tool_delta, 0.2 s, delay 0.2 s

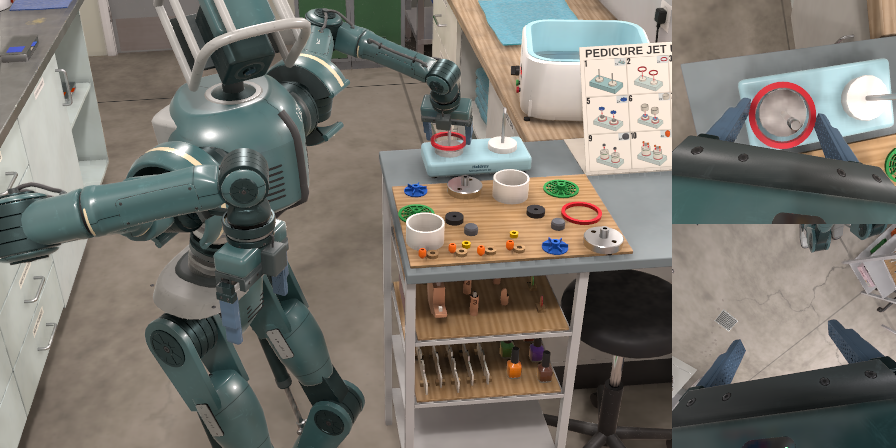R -137 749 979, 0 100 0, 46 0 89, 110. L 233 955 1902, 13 91 40, 95 0 -30, 85. Base. Camera 1040, -2 53 85, 100 4 0

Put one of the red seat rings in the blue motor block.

L495501514500500500494 B500500500
